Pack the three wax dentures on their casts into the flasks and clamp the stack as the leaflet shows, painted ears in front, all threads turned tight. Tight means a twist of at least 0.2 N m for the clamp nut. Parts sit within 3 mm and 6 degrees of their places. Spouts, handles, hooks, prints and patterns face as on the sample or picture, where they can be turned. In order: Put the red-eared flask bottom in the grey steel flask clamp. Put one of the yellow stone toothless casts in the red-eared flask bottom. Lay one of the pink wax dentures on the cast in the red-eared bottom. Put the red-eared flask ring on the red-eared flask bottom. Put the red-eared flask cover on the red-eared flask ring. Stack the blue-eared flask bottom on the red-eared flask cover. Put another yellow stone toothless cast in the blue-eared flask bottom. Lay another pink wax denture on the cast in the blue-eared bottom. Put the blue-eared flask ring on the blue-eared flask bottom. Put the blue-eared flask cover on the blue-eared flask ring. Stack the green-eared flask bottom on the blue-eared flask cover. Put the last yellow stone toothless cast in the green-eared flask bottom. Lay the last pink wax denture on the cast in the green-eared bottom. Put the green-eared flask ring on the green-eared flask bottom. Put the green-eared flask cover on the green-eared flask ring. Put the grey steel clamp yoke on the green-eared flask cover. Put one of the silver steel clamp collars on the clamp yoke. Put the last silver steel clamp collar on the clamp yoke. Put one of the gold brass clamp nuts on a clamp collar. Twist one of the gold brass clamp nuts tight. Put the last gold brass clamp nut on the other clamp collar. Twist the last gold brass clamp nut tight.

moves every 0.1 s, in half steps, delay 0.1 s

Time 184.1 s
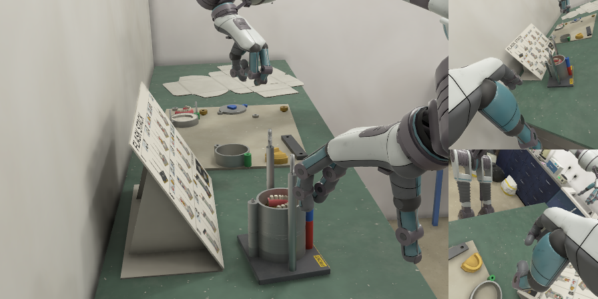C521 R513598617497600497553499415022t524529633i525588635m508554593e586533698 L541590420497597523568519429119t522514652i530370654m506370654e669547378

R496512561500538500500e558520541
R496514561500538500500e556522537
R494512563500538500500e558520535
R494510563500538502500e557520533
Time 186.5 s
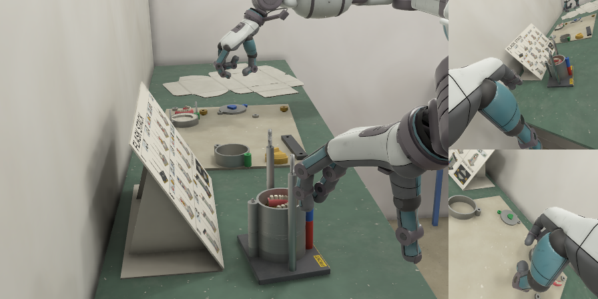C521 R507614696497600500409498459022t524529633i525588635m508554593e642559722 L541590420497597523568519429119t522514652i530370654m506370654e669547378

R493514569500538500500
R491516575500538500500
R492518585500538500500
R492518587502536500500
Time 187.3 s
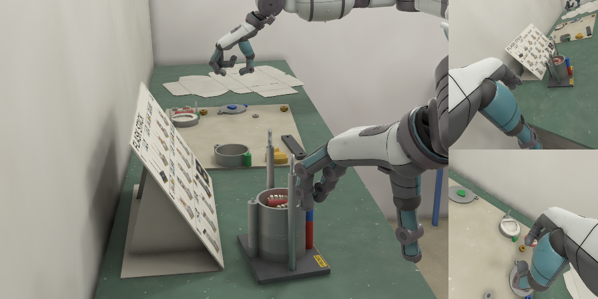C521 R505619721498600500400498501022t524529633i525588635m508554593e645560722 L541590420497597522568519429119t522514652i530370654m506370654e669547378

hold
hold
R496514545500510500500
R492528587500520500500
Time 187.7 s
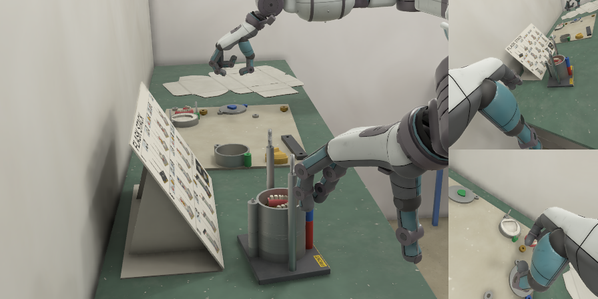C521 R504619722498600501400498501022t524529633i525588635m508554593e645560722 L541590420497597523568519429119t522514652i530370654m506370654e669547378

R493542597500520500500
R492548577500514500500
R494546545
R498534516
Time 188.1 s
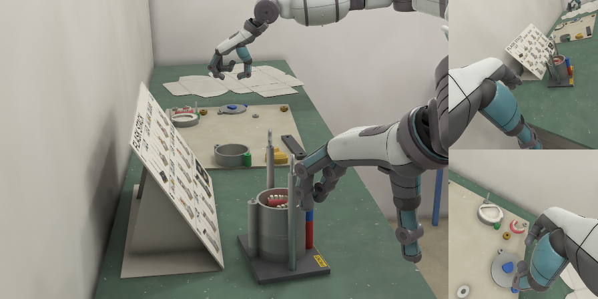C521 R503628740499600500401499514022t524529633i525588635m508554593e642560722 L541590420497597522568519429119t522514652i530370654m506370654e669547378

R500518502
hold
hold
hold
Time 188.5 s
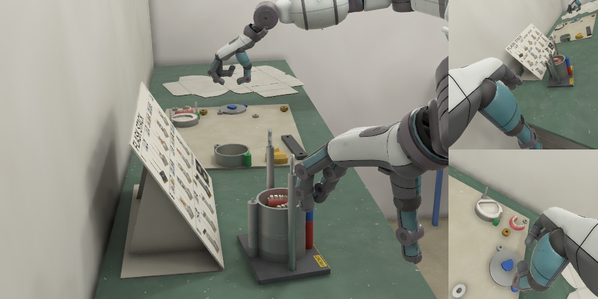C521 R503631741499600501401499514022t524529633i525588635m508554593e640560722 L541590420497597523568519429119t522514652i530370654m506370654e669547378

R500510500
R500524500
R500546500500502500500
R500562500
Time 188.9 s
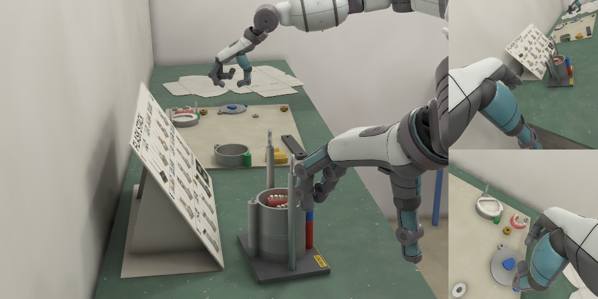C521 R503635741499600501401499514022t524529633i525588635m508554593e640560722 L541590420497597522568519429119t522514652i530370654m506370654e669547378

R500570500
R500564500
R502548500
R502528500
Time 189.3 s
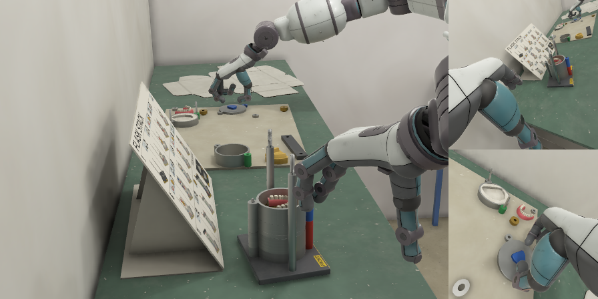C521 R503648741499600501401499515022t524529633i525588635m508554593e637560721 L541590420497597522568519429119t522514652i530370654m506370654e669547378

R500512500
hold
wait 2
Rt500503500i500497500
Rt500505500i500495500
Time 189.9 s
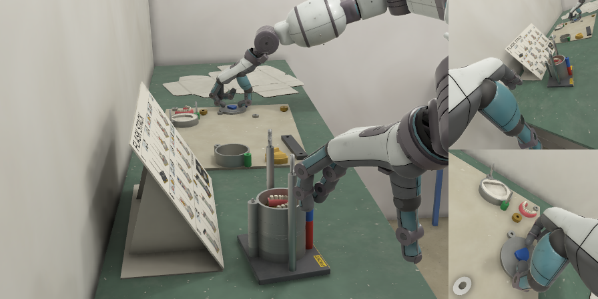C521 R503651741499600501401499515022t524529633i525588635m508554593e636561721 L541590420497597523568519429119t522514652i530370654m506370654e669547378

Ri501495500
Ri501495500
Rt500502500i501495500
Ri500495500
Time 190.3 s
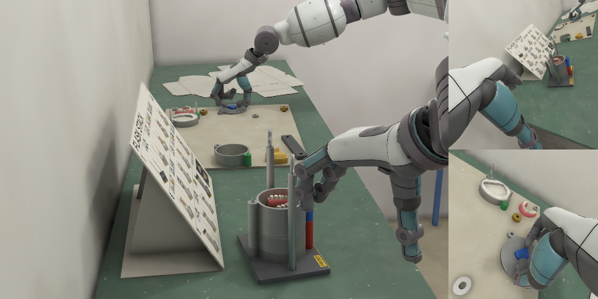C521 R503651741499600501401499515015t524533633i526582635m508554593e636561721 L541590420497597523568519429119t522514652i530370654m506370654e669547378

Rt500498500i500499500
Rt500502499i500496498m500500498
Rt501508497i502492496m500499496
Rt501511496i502489495
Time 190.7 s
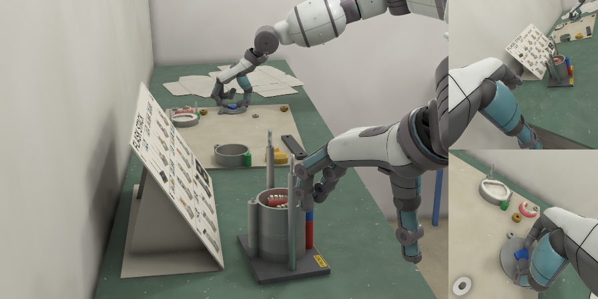C521 R503651741499600501401499515014t524533633i526580635m508554592e636561721 L541590420497597523568519429119t522514652i530370654m506370654e669547378

R500498500m501500496
R500492500t501512496i502487495m501500496
R498476500m500500496
R500458500m500500496
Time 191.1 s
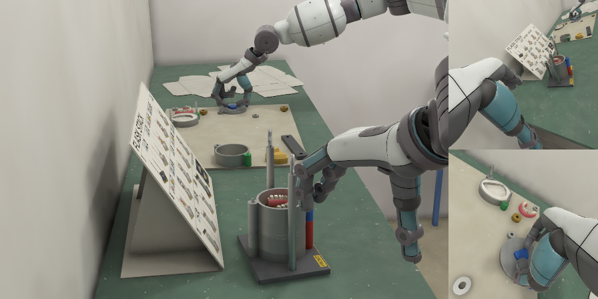C521 R503650741499600501401499515013t525533634i526580636m509554586e636561721 L541590420497597522568519429119t522514652i530370654m506370654e669547378

R500452498
R502460498t500513494i502488494m500500496
R500474500
hold
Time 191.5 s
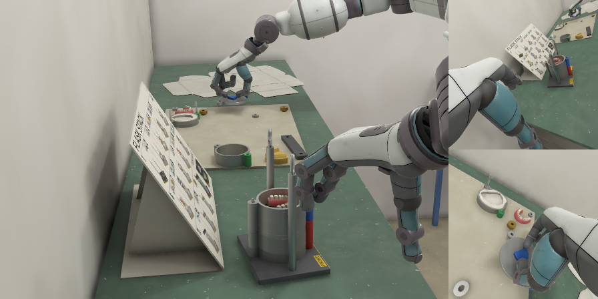C521 R503641740499600501401498515013t525533634i526579636m509554581e639560722 L542590420497597523568519429119t522514652i530370654m506370654e669547378

Rm500501498
hold
hold
R500484500
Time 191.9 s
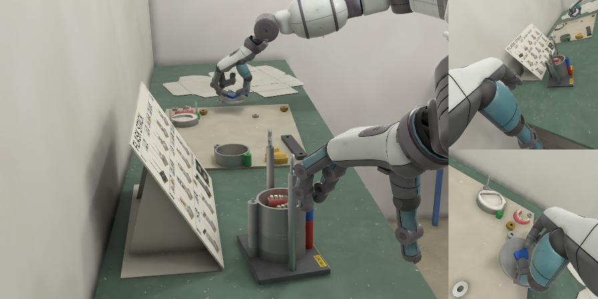C521 R503641741499600501401499515013t525533634i526579636m509555579e639560722 L541590420497597522568519429119t522514652i530370654m506370654e669547378

R500468498
R499440494
R502420482
R504414455500502500500
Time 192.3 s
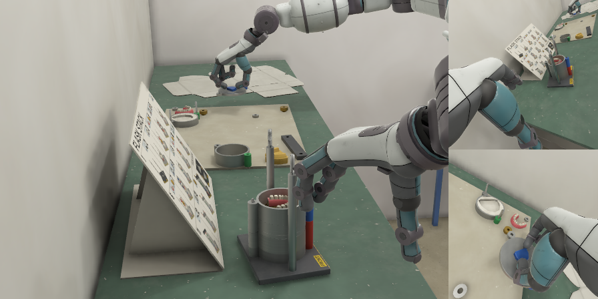C521 R503632740498600501401498515013t524533634i526579636m509555579e640560722 L541590420497597522568519429119t522514652i530370654m506370654e669547378

R507422429
R509440407500504500500
R510456397e512506499
R509470391500504498500e504506498
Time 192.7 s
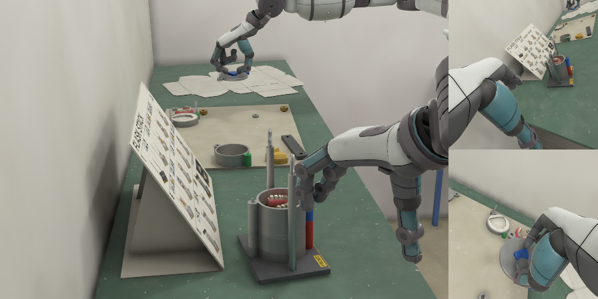C521 R505617724498600501401498517013t524533634i526579636m509555579e645559722 L541590420497597523568519429119t522514652i530370654m506370654e669547378

R509476389498506498500
R509476387498508500500
R509480387500508500500
R509478387500506498500
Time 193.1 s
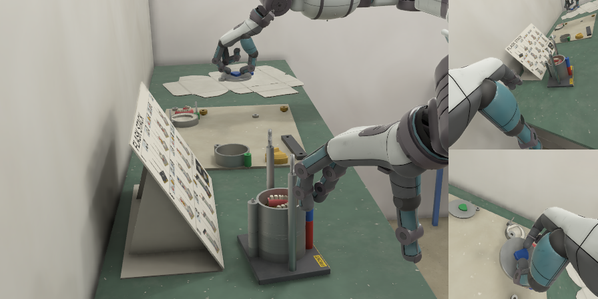C521 R506612701498600501402498522013t524533634i526579636m509555579e645560722 L541590420497597522568519429119t522514652i530370654m506370654e669548378

R509480389500506498500
R509480389498508500500
R509480389498508500500e455480494
R509478389500506498500e447472491 Le500492502
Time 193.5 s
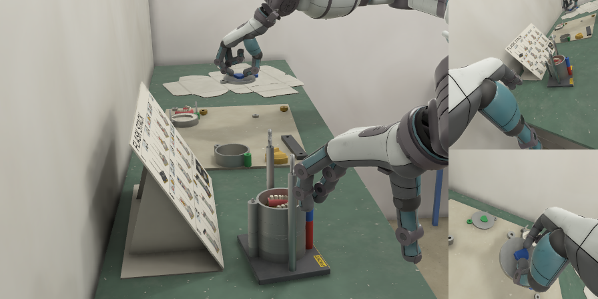C521 R508608677498600501404498528013t524533634i526579636m509555579e639558722 L541590420497597522568519429119t522514652i530370654m506370654e669548378

R509478389500506498500e439470490
R511480386500508498500e432470485 Le500500502
R511478386500508498500
R511476384500508500500
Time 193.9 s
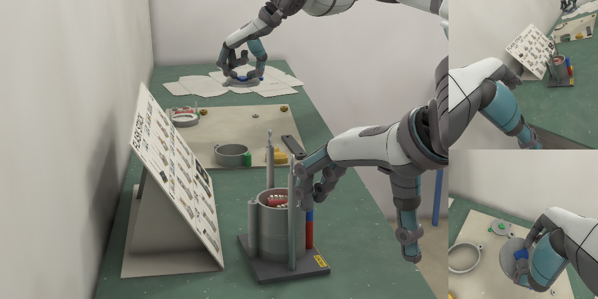C521 R510605654499600501405498533013t524533634i526579636m509555579e627553720 L541590420497597522568518429119t522514652i530370654m506370654e669547378

R509472383500508500500
R511480386500508498500
R509478389500508498500e405454455
R509480389500506498500e405452451 Le500504500
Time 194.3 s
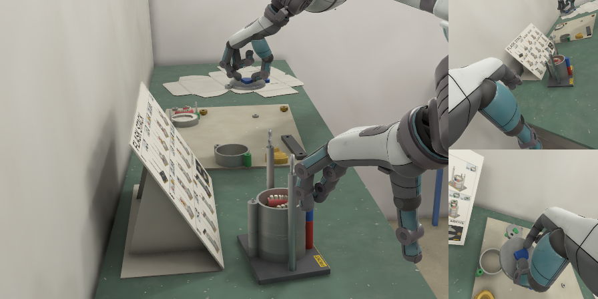C521 R512599629498600501408498538013t524533634i526579636m509555579e609545713 L541590420497597522568518429119t522514652i530370654m506370654e669547378

R509478389500506500500e404456441
R511480386500508500500e401458431
R509478387500508498500e402454423
R509476387500506498500e408454419
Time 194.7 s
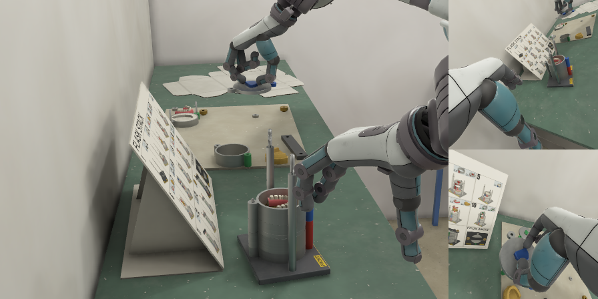C521 R514595605498600502410498544013t524533634i526579636m509555579e588536701 L541590420497597522568518429119t522514652i530370654m506370654e669547378

R509478389500506500500e413456412
R509480389500508500500e414462402
R509478389498508500500e422464399
R511478388500508498500e427464395
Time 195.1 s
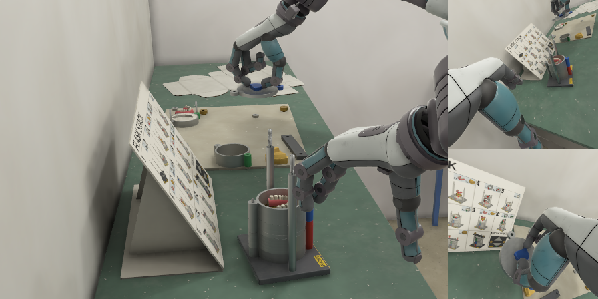C521 R516591581499600501413498548013t524534634i526579636m509555579e569526682 L541590420497597522568518429119t522514652i530370654m506370654e669547378

R511478388500508500500e433468392
R511482386500508500500e446448385
R509484389500506500500e460436379
R509484389500506500500e474426376
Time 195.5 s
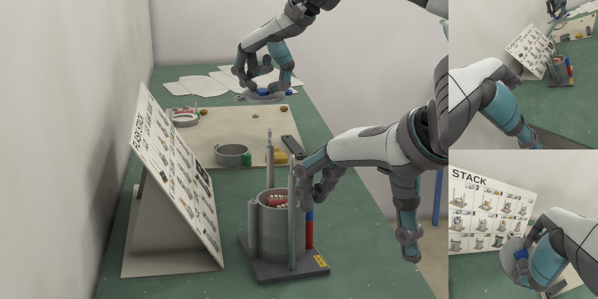C521 R518587557499600501416498554013t524534634i526579636m509555579e555518658 L541590420497597522568518429119t522514652i530370654m506370654e669547378

R511486388500506500500e480436375
R511490388500506500500e480458375
R509492387498504500500e479482384
R509498387498502500500e479496388
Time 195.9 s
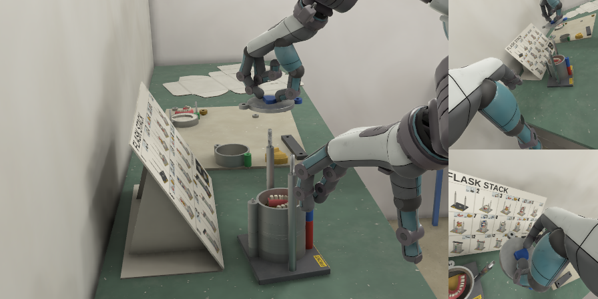C521 R521584533499600502418498557013t524534634i526579636m509555579e550505631 L542590420497597522568518429119t522514652i530370654m506370654e669547378

R509506391e481506389
R509528407e482518403
R507554427498500500500e482530421
R502582460e481542448
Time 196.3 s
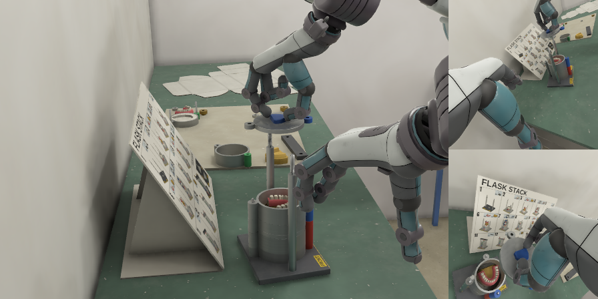C521 R523588512499600502418498558013t524534634i526579636m509555579e545506608 L541590420497597522568518429119t522514652i530370654m506370654e669547378

R501600488e479552470
R500606502e478558482
R500594504e481554488
R500568502500500500500e487538491
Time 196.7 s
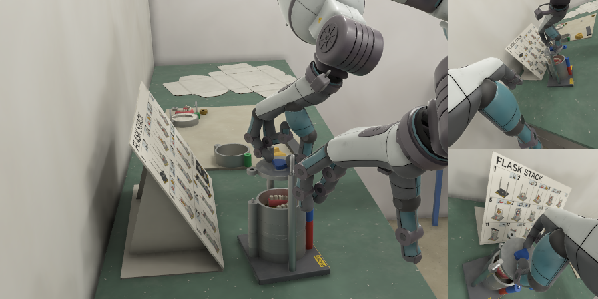C521 R522609508499600501419499558013t524534634i526579636m509555579e541517599 L541590420497597522568519429119t522514652i530370654m506370654e669547378

R500542500e493520495
R502518500e497510494
hold
hold
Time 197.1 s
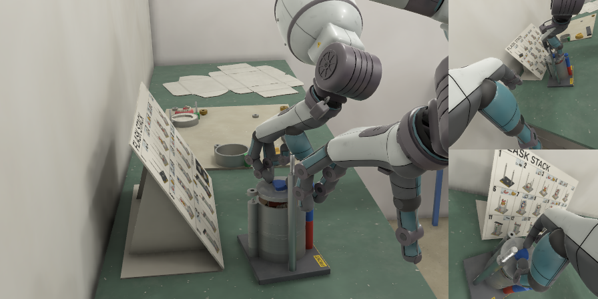C521 R523617508499600502419499558013t524534634i526579636m509555579e539522597 L541590420497597523568519429119t522514652i530370654m506370654e669547378

hold
R498504502496498500500
R498508502494496501500
R498512502
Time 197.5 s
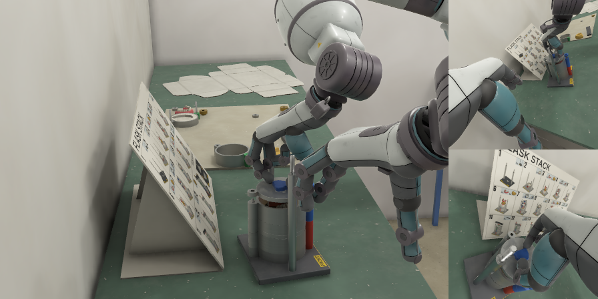C521 R522618508499600500418499557013t524534634i526579636m509555579e539523598 L541590420497597523568519429119t522514652i530370654m506370654e669547378

R498512502
R500512500
R500510500
R500506500
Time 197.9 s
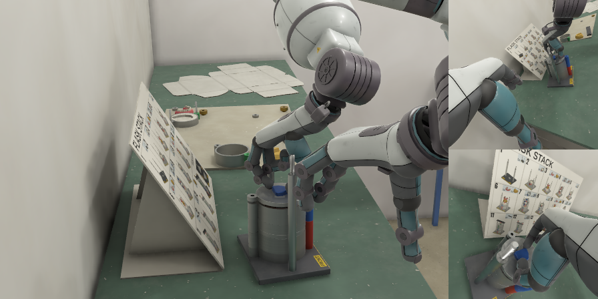C521 R522620509499600499418500557013t524534634i526579636m509555579e538525599 L541590420497597522568519429119t522514652i530370654m506370654e669547378

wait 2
R500500500t500507497i501494497
Rt501500500i500499500
Rt500499500i500501500
hold
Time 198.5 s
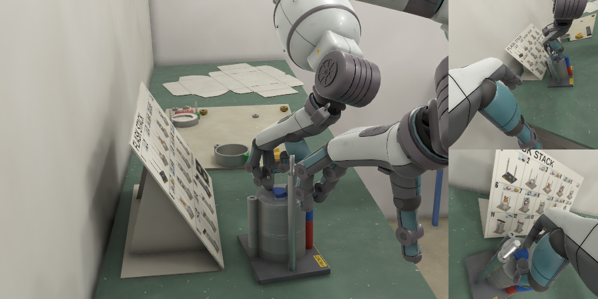C521 R522621508499600499418500557013t525533634i526580636m509555579e538525599 L541590420497597522568519429119t522514652i530370654m506370654e669547378

Rt500498500i500502500
Rt500496500i500505500m500499506
Rt500494500i499508499m500500507
Rt500496499i499506499m500500508
Rt499499499m500500507
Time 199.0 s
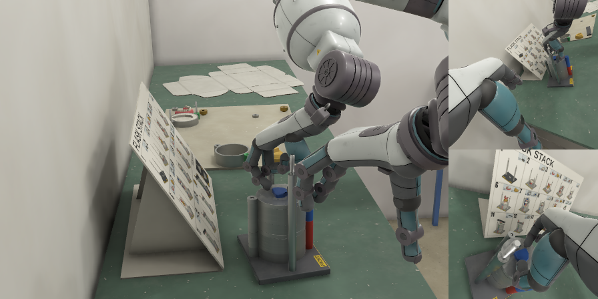C521 R522621509499600499418500557021t525529634i526585636m509554584e538525599 L541590420497597522568519429119t522514652i530370654m506370654e669547378

Rm500500506
Rt500501500
Rm500500502
hold
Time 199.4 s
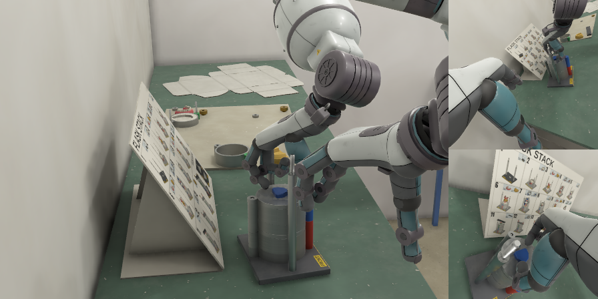C521 R522621509499600499418500557023t524528633i525588635m509554592e538525599 L541590420497597522568519429119t522514652i530370654m506370654e669547378

hold
R500492500
R500480500
R500458500e509470507
R500430500
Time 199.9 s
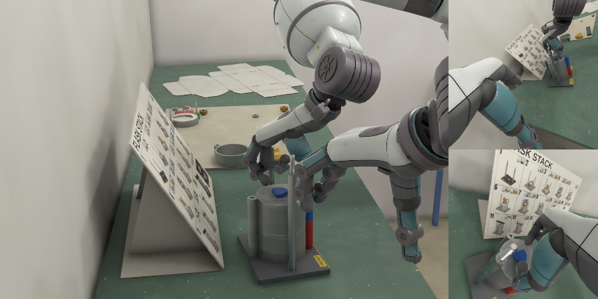C521 R522618509499600499418500557023t524528633i525588635m509554593e539524600 L541590420497597523568519429119t522514652i530370654m506370654e669547378

R500406502
R499396508e521444526
R493400527500500500500e522446542
R485414554e523454568
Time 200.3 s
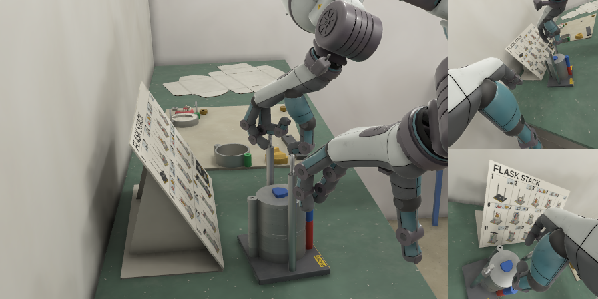C521 R522598510499600499418500557023t524528633i525588635m509554593e542514603 L541590420497597523568519429119t522514652i530370654m506370654e669547378

R476444583500498500500e521470590
R470472601500496500500e520486605
R469492610500494500500e521500612
R469504610500492498500e523512616
